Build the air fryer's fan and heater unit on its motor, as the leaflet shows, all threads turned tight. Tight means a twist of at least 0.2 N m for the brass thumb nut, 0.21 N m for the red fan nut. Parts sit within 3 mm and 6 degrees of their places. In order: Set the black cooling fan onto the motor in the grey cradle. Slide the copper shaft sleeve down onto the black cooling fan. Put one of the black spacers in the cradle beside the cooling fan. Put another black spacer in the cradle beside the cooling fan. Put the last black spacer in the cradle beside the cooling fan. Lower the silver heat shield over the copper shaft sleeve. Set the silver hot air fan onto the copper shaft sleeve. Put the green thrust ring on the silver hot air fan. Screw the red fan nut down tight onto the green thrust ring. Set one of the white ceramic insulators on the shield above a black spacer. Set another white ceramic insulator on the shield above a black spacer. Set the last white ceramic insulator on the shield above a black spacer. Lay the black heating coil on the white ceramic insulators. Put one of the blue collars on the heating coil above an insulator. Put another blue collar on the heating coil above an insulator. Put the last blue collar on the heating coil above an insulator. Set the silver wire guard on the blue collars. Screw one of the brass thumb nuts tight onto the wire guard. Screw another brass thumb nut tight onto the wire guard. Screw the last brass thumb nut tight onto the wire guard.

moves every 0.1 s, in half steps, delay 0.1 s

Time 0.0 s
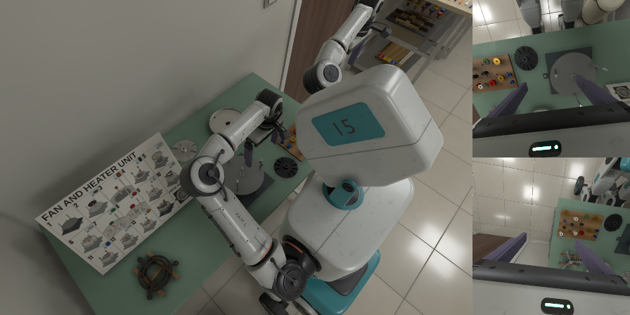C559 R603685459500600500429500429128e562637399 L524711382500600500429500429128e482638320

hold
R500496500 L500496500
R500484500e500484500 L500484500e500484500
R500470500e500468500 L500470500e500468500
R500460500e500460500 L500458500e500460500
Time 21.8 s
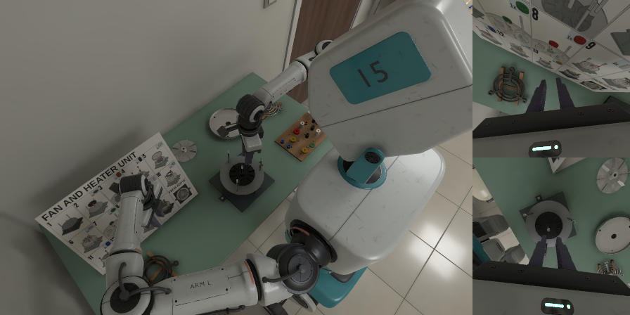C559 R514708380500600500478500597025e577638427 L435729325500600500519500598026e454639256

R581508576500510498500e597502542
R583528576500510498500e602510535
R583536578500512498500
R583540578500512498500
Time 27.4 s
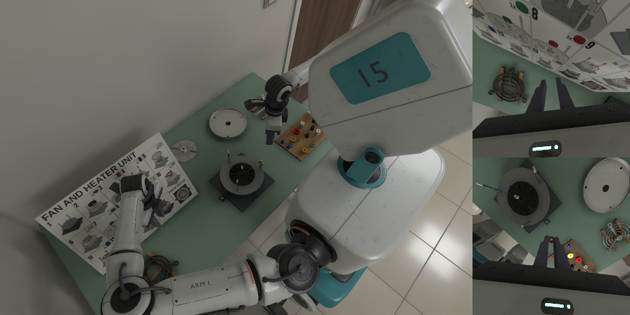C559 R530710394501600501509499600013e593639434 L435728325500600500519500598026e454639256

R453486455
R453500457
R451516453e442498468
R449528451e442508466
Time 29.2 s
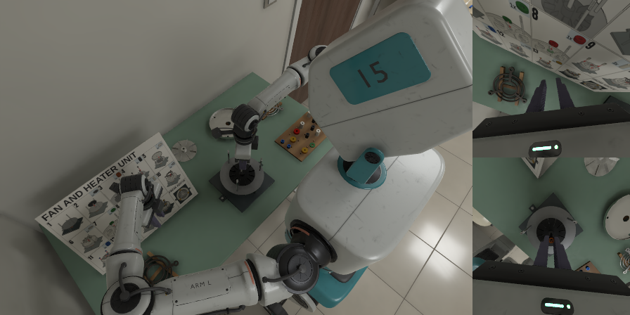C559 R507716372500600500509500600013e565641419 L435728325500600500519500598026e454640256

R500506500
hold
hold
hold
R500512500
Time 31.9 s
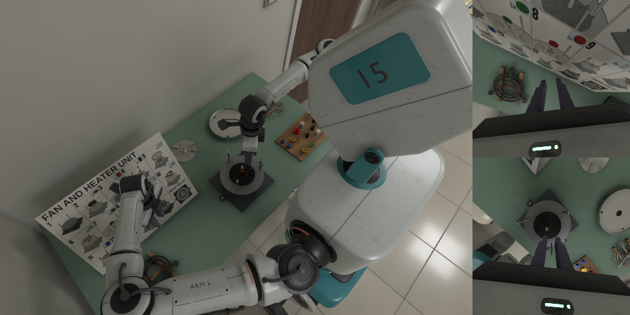C559 R516708379499600500509500600025e575637426 L435729325500600500519500598026e454640256

R589494565
R592520567
R592538567
R589544565e609522523
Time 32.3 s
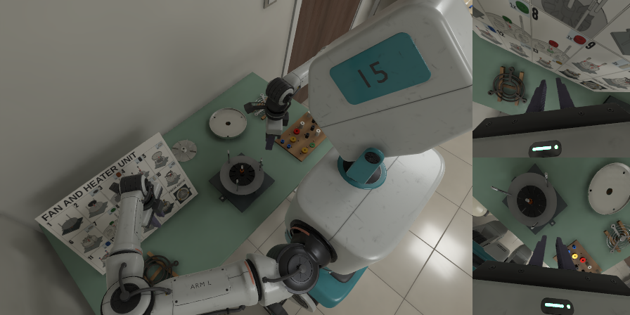C559 R534709392499600500509500600025e593639433 L435729325500600500519500598026e454640256

R587546563e610518512
R585546563
R585546563
R587546563
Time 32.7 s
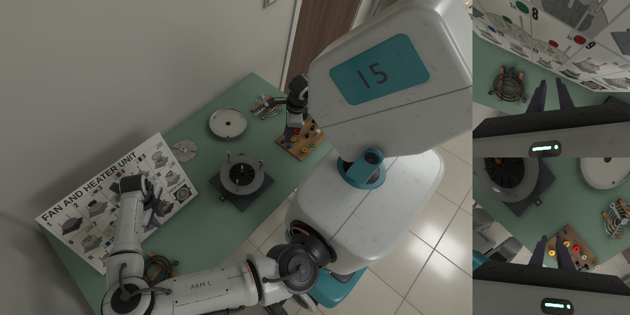C559 R553720406499600500509500600025e619644437 L435729325500600500519500598026e454640256

R587546563
R585544561
R572540553
R557534542
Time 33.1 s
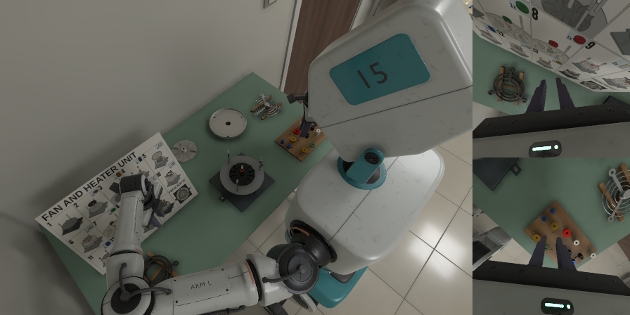C559 R572730420499600500509500600025e643649431 L435728325500600500519500598026e454640256

R537526528
R520518514
R507510505
R502506504
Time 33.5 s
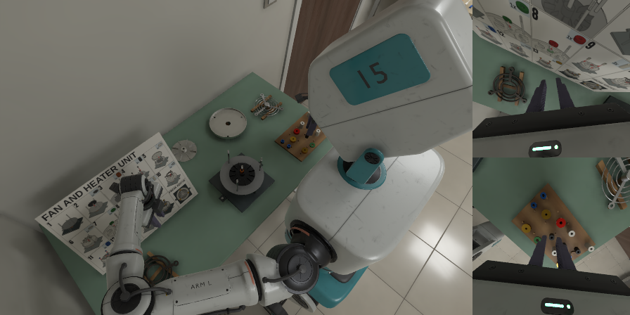C559 R579735425500600500509500600025e652651427 L435728325500600500519500598026e454640256

hold
hold
hold
R500516500
R500530500
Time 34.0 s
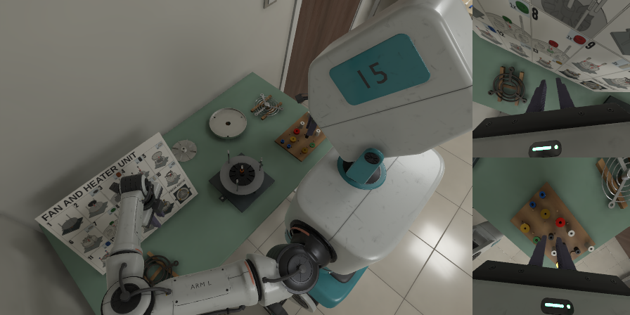C559 R579736426500600500509500600025e653651427 L435728325500600500519500598026e454640256

R500532500
R500528500e490498505
R500518498
R498508500
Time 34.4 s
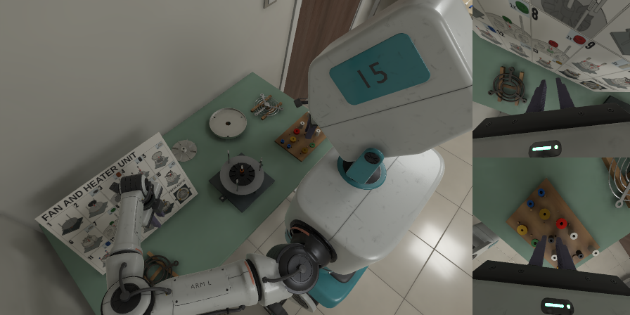C559 R579742425500600500509500600025e651652428 L435728325500600500519500598026e454639256

R500504500
hold
R500500500500500500475
hold
hold
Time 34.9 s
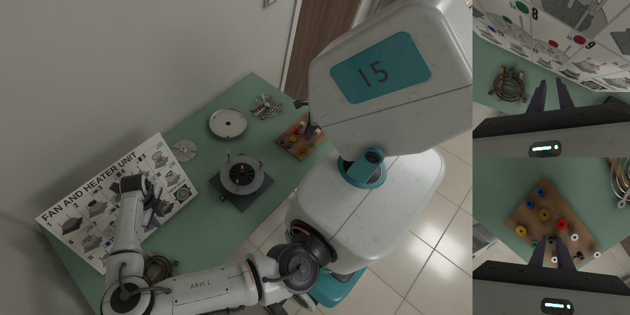C559 R579743425500600500509500600025e650652428 L435728325500600500519500598026e454639256

hold
hold
hold
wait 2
R500486500
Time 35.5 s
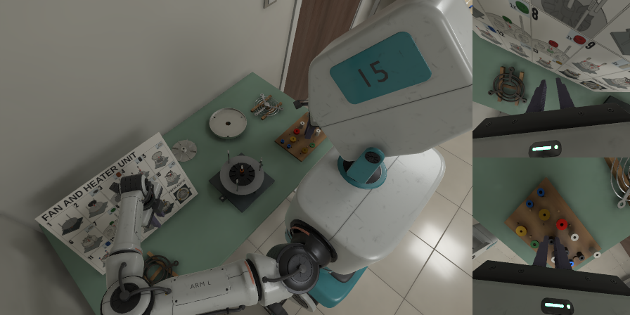C559 R579743425500600500509500600015e650652428 L435728325500600500519500598026e454639256

R496472496
R480458480
R458448464
R438446446
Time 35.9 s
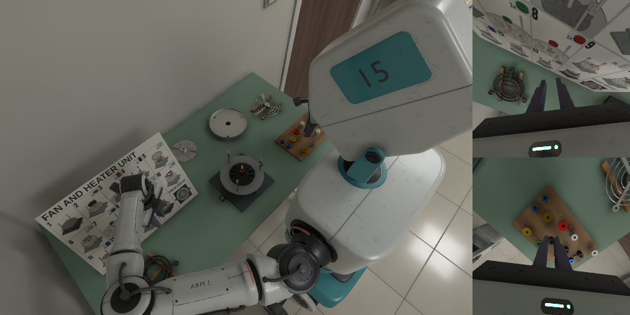C559 R576736422500600500509500600015e650651428 L435728325500600500519500598026e454639256

R425448434
R420448430e397478531 Le500502500
R418448430
R420448430
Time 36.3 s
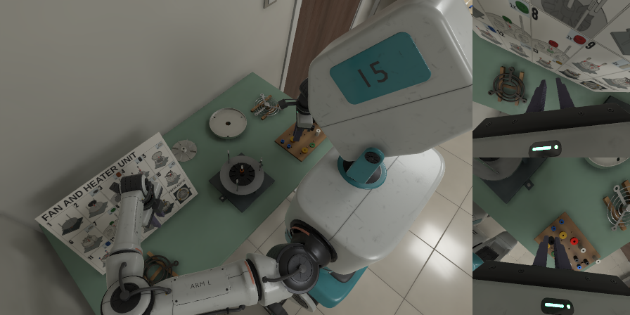C559 R559724408500600501509499600015e631648435 L435729325500600500519500598026e454639256

R420450428
R418450430
R418448430e390462484
R420450432
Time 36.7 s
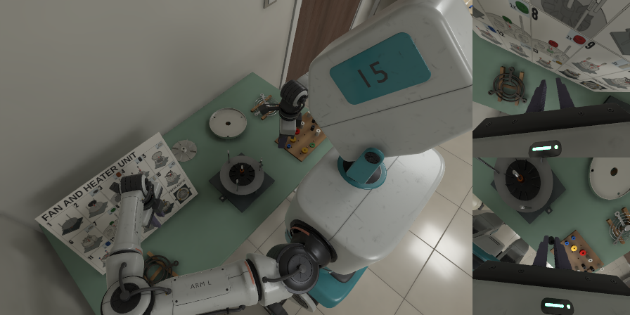C559 R539711390501600501509499600015e599640435 L435729325500600500519500598026e454640256

R425454434
R440468446
R456484461
R474504479
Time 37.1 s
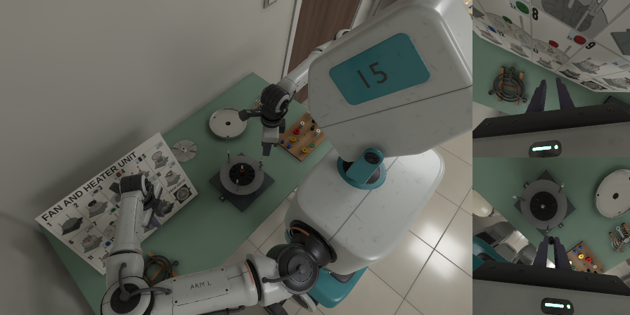C559 R526704379501600501509499600015e583635429 L435729325500600500519500598026e454640256

R489516491
R498516498
R500508500
R500504500
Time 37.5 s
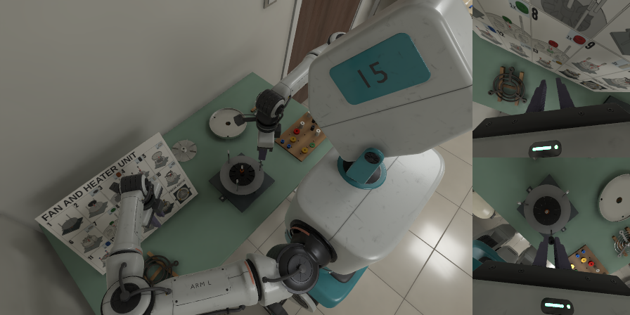C559 R524706377500600500509500600015e579636427 L435728325500600500519500598026e454640256

hold
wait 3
R500502502
R500504502
R500506500
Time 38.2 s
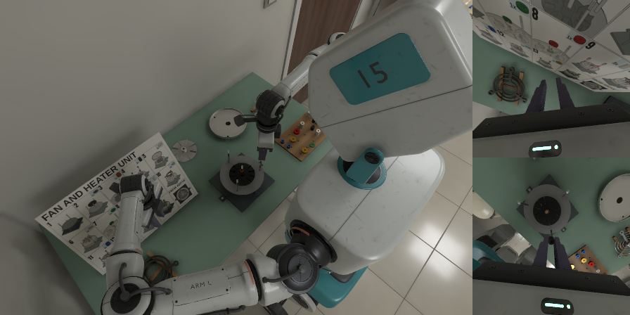C559 R524707377500600500509500600015e579637428 L435728325500600500519500598026e454640256

R500508500
R500508500
R500506500
R500504500
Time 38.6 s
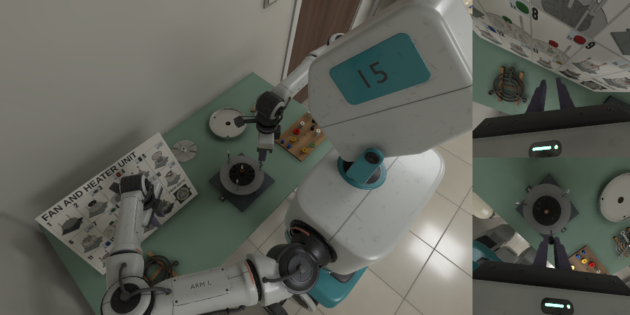C559 R524709377500600500509500600015e579637428 L435728325500600500519500598026e454640256

hold
hold
hold
R500514500
R500532500
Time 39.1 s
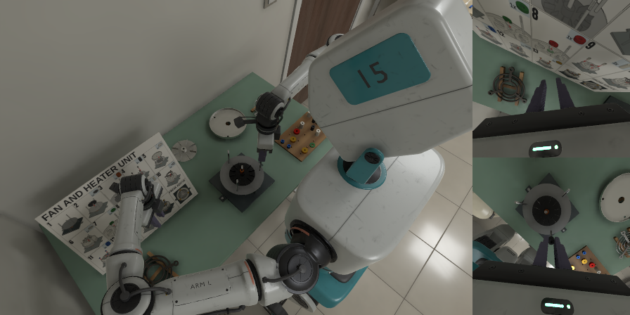C559 R524709377500600500509500600015e579638428 L435728325500600500519500598026e454640256

R500548500
R500558500
R500562500
R500560500
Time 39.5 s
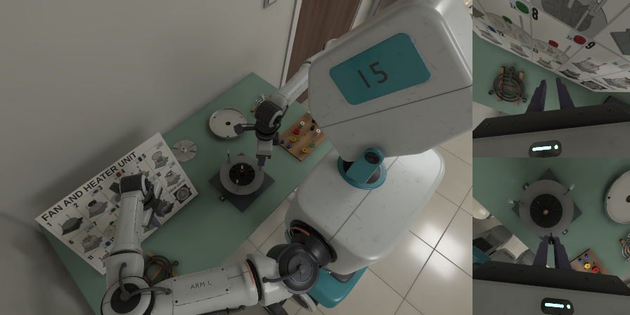C559 R524719377500600500509500600015e578643428 L435728325500600500519500598026e454640256

R500546500
R500530500
R500516500
R498508500500500500510
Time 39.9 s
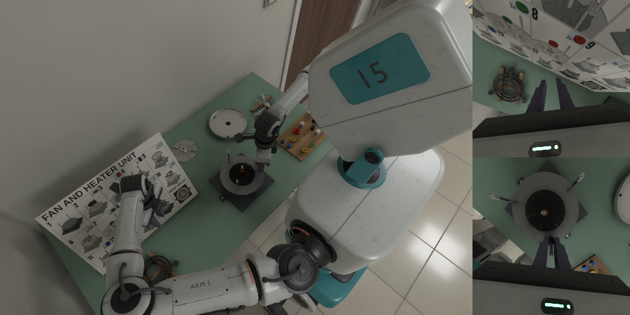C559 R524730377500600500509500600015e577649428 L435728325500600500519500598026e454640256

R500502500500500500506
R500500500
R500500500
hold
